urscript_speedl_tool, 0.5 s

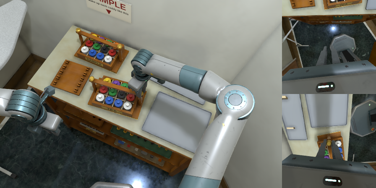R 31 938 453, 0 100 0, -60 0 -80, 23. L -302 839 238, 0 100 0, 96 0 -29, 17. Base. Camera 1087, 3 90 43, 100 -3 0

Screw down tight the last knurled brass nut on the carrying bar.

speedl(in_tool([0.000, 0.000, 0.000, 0.00, 0.00, 1.89]), a=5) # right
rq_move(255) # right
speedl(in_tool([0.000, 0.000, 0.000, 0.00, 0.00, 0.00]), a=5) # left
rq_move(221) # left
set_base([0.000, 0.000, 0.000])
